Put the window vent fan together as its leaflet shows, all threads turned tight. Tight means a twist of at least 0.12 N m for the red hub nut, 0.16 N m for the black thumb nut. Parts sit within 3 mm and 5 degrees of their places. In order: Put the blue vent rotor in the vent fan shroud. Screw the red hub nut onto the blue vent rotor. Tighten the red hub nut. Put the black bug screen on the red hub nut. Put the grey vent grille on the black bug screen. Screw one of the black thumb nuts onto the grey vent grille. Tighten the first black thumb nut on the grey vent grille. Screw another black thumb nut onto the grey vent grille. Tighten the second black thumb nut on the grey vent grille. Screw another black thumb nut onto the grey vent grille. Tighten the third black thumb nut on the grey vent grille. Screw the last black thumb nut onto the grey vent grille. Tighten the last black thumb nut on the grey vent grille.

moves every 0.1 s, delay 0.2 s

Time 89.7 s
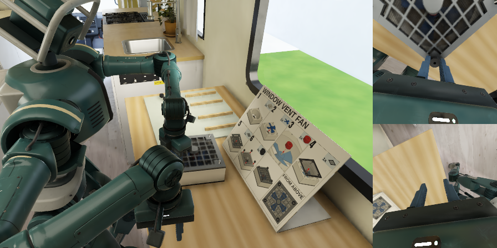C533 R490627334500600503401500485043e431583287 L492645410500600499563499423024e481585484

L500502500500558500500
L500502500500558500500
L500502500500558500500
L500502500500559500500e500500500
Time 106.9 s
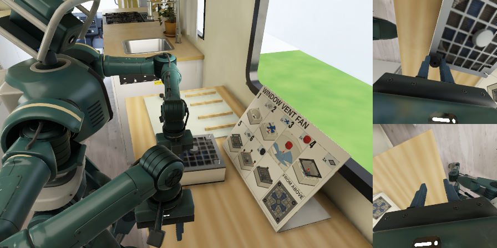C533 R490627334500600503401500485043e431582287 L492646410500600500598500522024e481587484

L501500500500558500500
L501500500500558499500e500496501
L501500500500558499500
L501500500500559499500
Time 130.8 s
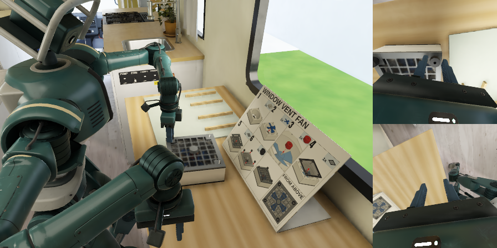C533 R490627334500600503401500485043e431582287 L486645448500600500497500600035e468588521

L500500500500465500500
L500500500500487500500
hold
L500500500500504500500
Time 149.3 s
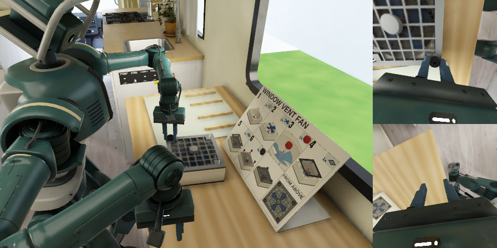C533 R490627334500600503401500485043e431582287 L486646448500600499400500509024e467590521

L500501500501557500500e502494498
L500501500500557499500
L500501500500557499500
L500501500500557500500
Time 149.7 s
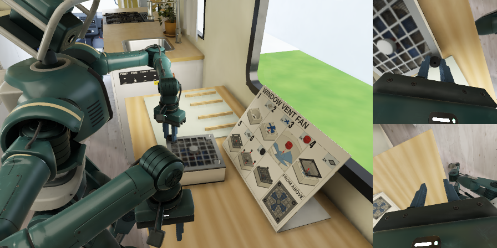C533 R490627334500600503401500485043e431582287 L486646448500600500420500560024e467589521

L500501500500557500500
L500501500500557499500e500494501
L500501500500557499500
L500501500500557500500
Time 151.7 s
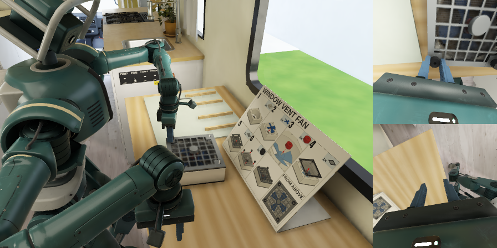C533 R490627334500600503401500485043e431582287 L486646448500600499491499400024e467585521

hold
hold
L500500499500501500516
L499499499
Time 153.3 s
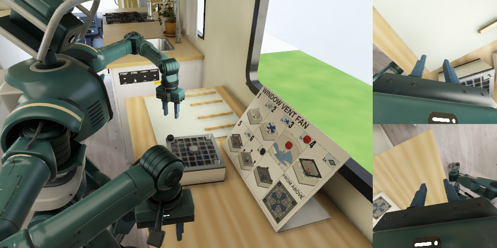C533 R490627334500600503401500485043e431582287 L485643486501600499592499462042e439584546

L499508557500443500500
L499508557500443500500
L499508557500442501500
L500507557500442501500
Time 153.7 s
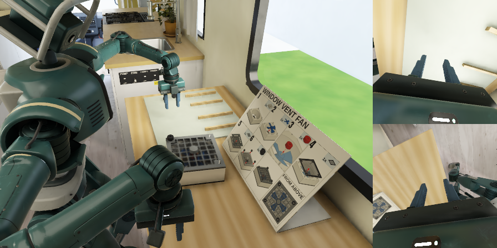C533 R490627334500600503401500485043e431582287 L484646511501600500589500546042e422585552

L500507556501442500500
L499507556501442500500
Re500500501 L499507553500443500500e492498501
L500507549500443500500e496497501
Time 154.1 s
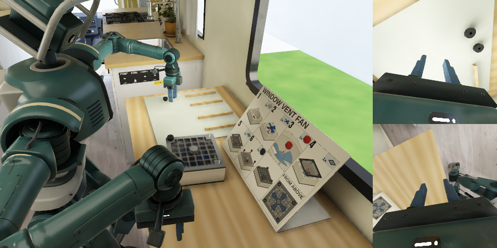C533 R490627334500600503401500485043e431582287 L484649533500600500533500595042e412586554

L500506542500442500500
L500505535501446500500
L500503526501466500500
L500502517500488500500
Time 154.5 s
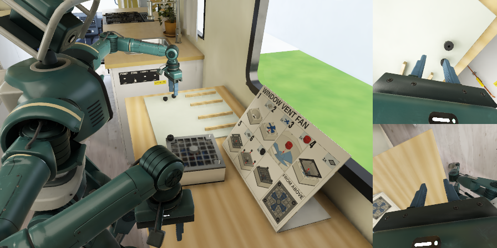C533 R490627334500600503401500485043e431582287 L483652557500600499440500580042e410585554

L500501509
hold
hold
hold
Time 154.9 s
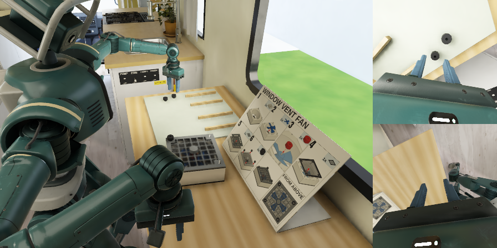C533 R490627334500600503401500485043e431582287 L483653565500600499419500558042e410586554

hold
L500507500500500500493
L500513500
L499517500
L500516500
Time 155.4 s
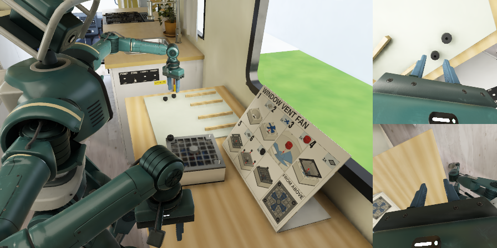C533 R490627334500600503401500485043e431582287 L483654565500600500419500559037e411586554

L500513499501500500500
L500509499
L500505500
L500502500
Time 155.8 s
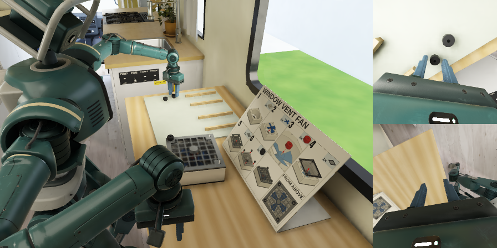C533 R490627334500600503401500485043e431582287 L483660565500600500419500559035e412587554

hold
L500500500500500500482
hold
hold
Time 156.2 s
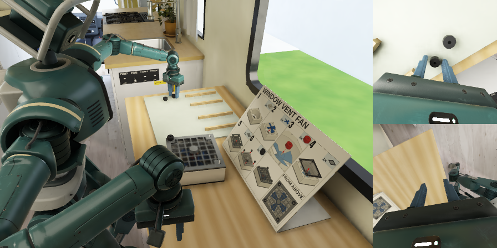C533 R490627334500600503401500485043e431582287 L483662565500600501419499559035e412588554

hold
hold
hold
L500489499
L502479496500499500490
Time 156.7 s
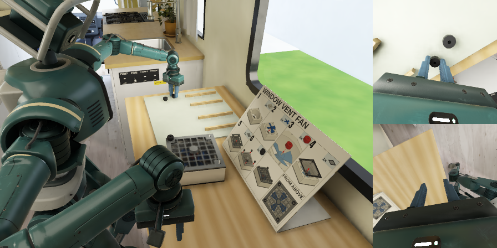C533 R490627334500600503401500485043e431582287 L483662565500600501419499559024e412588554

L506474483500494500500
L511475468500488500500
L517481454500486500500
Re500500501 L521488444500486500500e522495497
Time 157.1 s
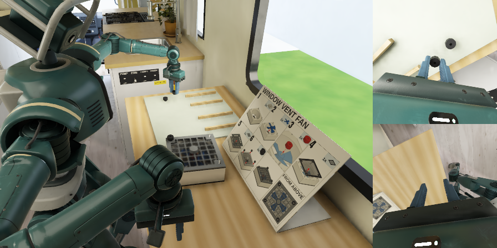C533 R490627334500600503401500485043e431582287 L485654560500600501415500553024e411587554

L521492440499485500500e528495495
L522492440499485500500e531497493
L521492441499485500500e535499490
L521492440500485500500e537497487
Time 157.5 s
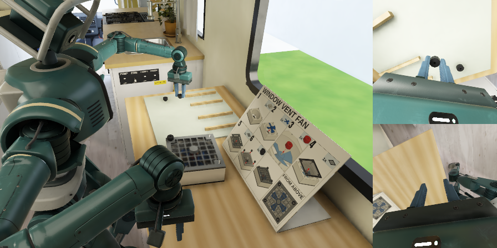C533 R490627334500600503401500485043e431582287 L493649539500600501407500536024e420585553

L521492440500485500500e539495484
L522492440500485500500
L522491441499485499500
L521492441499485499500
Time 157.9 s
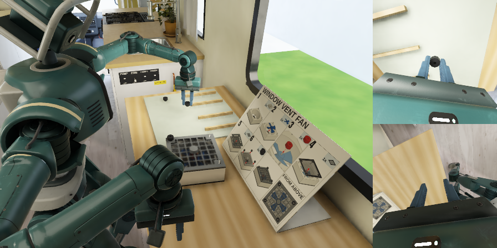C533 R490627334500600503401500485043e431582287 L503645510500600501401500512024e436583547

L521492440500485500500
L522492440500486500500e541494463
L521493444500486500500
L518494449500485499500
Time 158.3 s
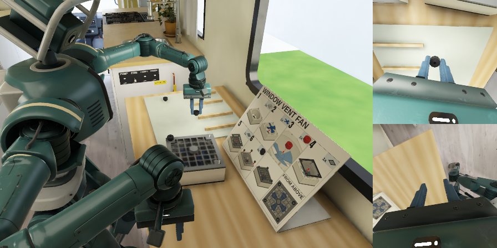C533 R490627334500600503401500485043e431582287 L513641484500600501400500490024e454583535

L515496456499485499500
L513498464499486499500
L510501473500491500500
L507503482500497500500
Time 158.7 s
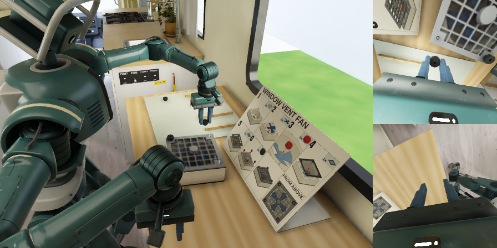C533 R490627334500600503401500485043e431582287 L520639464500600500405500469024e468581519

L503503491
L501501497
hold
hold
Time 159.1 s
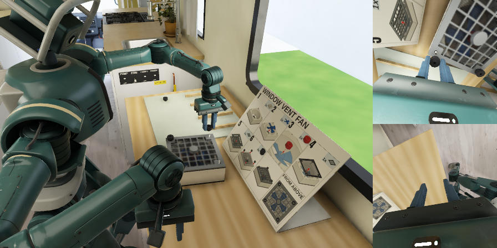C533 R490627334500600503401500485043e431582287 L523640457500600500407500464024e473582512

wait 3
L500501499
L501502498
L501503496
L501503495
L501503495
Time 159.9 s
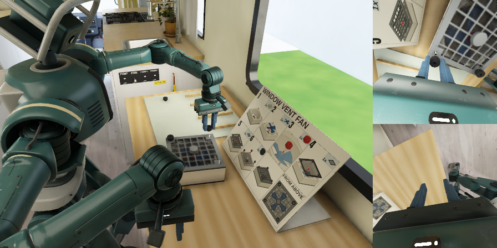C533 R490627334500600503401500485043e431582287 L523640456500600500407500464024e473582512

L501504497
L501505499
L500506500
L500506500e499499501
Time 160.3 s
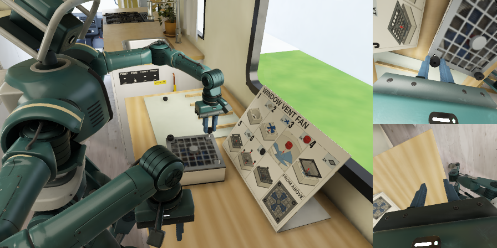C533 R490627334500600503401500485043e431582287 L524642455500600500407500464024e474583510

L500506500
L500505500
L500504500
L500501500
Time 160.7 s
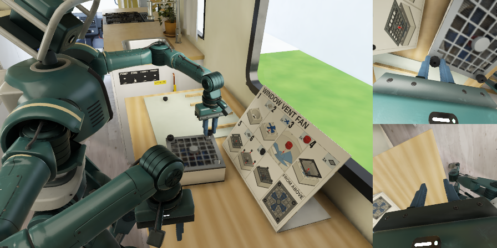C533 R490627334500600503401500485043e431582287 L524644454500600500407500464024e474584510

hold
hold
L500501500500524500500
L500501500500548500500
L500501500500558500500e501501500
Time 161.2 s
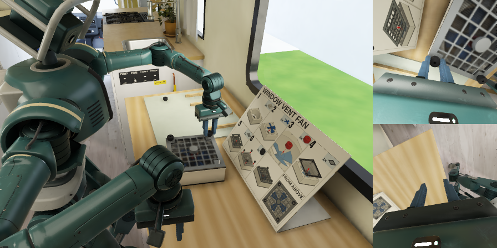C533 R490627334500600503401500485043e431582287 L524645454500600500407500464024e474584510

L500501500500558500500
L500501500500558500500
L500501500500558500500e500499501
L500501500500558500500
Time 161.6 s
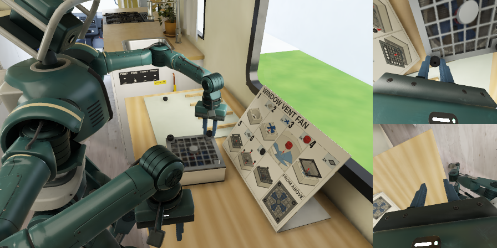C533 R490627334500600503401500485043e431582287 L524645454500600500408500540024e474585510

L500501500500559500500
L500501500500559500500e500500501
L500501500500558500500
L500501500500558500500
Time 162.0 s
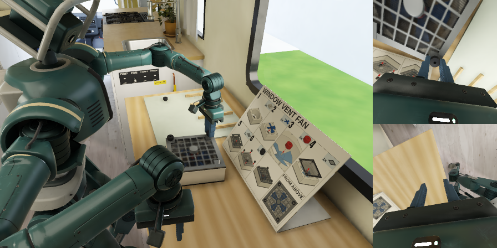C533 R490627334500600503401500485043e431582287 L524645454500600500471500596024e474585510

L500501500500558500500e500500501
L500501500500558500500
L500501500500559500500
L500501500500559500500e501499500
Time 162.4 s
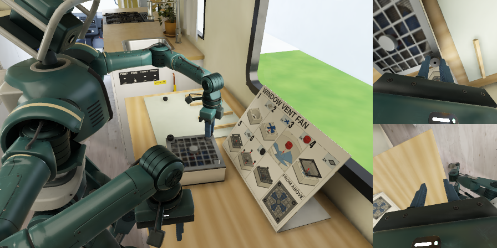C533 R490627334500600503401500485043e431582287 L524645455500600500544500590024e474585510

L500501500500558500500
L500501500500558500500
L500501500500558500500
L500501500500558500500e501500499
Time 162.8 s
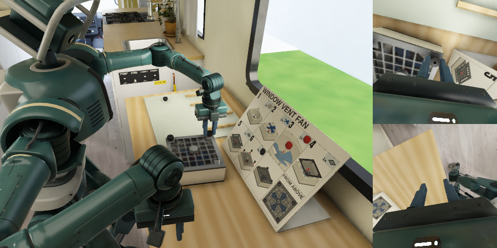C533 R490627334500600503401500485043e431582287 L524645455500600500599500514024e474585510

L500501500500558500500
L500501500500559500500
L500501500500559500500e501499499
L500501500500558500500
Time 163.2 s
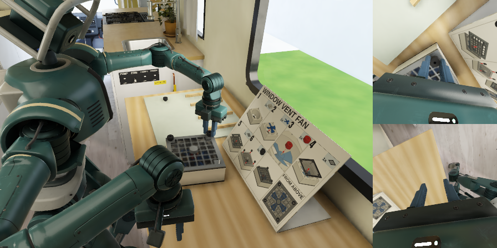C533 R490627334500600503401500485043e431582287 L524645455500600500575500434024e474585510

L500501500500558500500
L500502500500558500500e501500499
L500502500500555500500
L500501500500540500500
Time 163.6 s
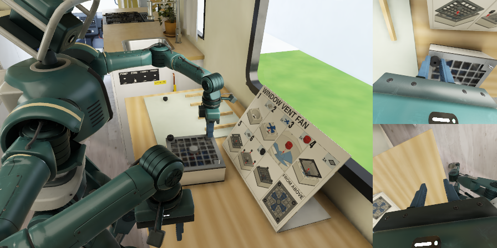C533 R490627334500600503401500485043e431582287 L524645454500600500508500400024e474585510

L500501500500522500511
L500501500500509500500
L500501500500503500500
hold
